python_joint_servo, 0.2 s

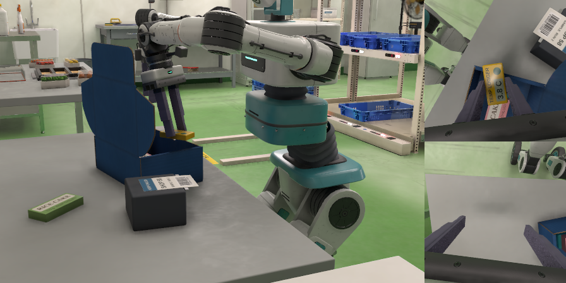R joints 108 69 -95 113 -79 99 -135, 400 -329 170, 0 0 -100, 0 100 0, 128. L joints 106 22 -98 97 111 -99 27, 394 106 150, -18 18 -97, 72 69 0, 43. Torso joints 297. Base. Camera 648 1412 473, -25 -93 -26, -97 26 0
right.servo_j([1.893, 1.198, -1.650, 1.966, -1.378, 1.729, -2.364])
right.gripper.move(0.128)
left.servo_j([1.845, 0.386, -1.712, 1.691, 1.935, -1.735, 0.478])
left.gripper.move(0.043)
torso.move(0.297)
base.move(0.000, 0.000, 0.000)

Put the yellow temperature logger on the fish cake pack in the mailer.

right.servo_j([1.891, 1.200, -1.651, 1.966, -1.378, 1.727, -2.365])
left.servo_j([1.826, 0.193, -1.702, 1.481, 1.879, -1.752, 0.261])
left.gripper.move(0.039)
